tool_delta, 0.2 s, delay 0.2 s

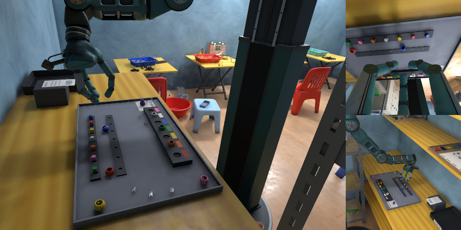R -202 260 606, 26 96 7, 25 -14 96, 28, tips 0 -23 153, 19 11 152, -19 11 152. Base. Camera 394, 2 46 89, 100 -5 0

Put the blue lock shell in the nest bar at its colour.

R508495535500500500501t500500500i501500500m500500500 B500500500
